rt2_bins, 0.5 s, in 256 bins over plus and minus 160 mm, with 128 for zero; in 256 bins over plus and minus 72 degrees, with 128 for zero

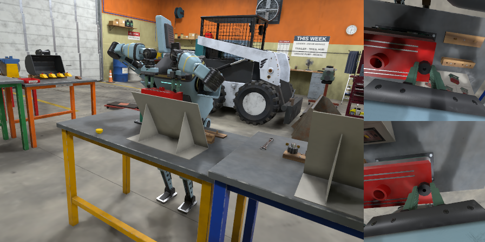R 309 -83 1036, 0 0 -100, 13 -99 0, 29. L 310 133 1037, 1 0 -100, 10 100 0, 29. Base. Camera 1580 1002 1269, -81 -52 -27, -55 83 6

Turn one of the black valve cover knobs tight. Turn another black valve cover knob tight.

0 128 128 128 128 128 42 253 128 128 128 129 128 42 255 128 128 128
